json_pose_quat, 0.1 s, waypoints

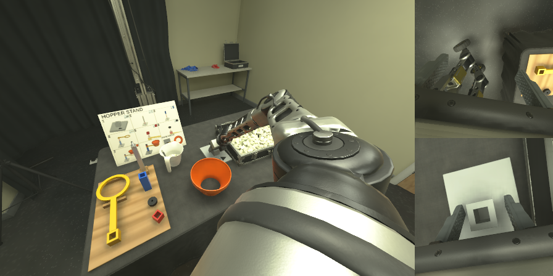R 436 -601 48, 46 -22 -86, -43 -90 0, 65. L 303 274 306, 0 0 -100, 75 -66 0, 110. Base. Camera 93 -69 617, 48 -63 -61, -80 -61 0
{"right": {"position": [0.436, -0.601, 0.048], "rotation": [0.060, 0.941, -0.212, 0.258], "gripper": 0.065}, "left": {"position": [0.303, 0.274, 0.306], "rotation": [0.000, -0.910, -0.415, -0.001], "gripper": 0.110}, "base": [0.000, 0.000, 0.000]}

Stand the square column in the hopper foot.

{"right": {"position": [0.424, -0.588, 0.077], "rotation": [0.060, 0.940, -0.212, 0.260]}, "left": {"rotation": [0.000, -0.912, -0.411, -0.001]}, "base": [0.000, 0.000, 0.001]}
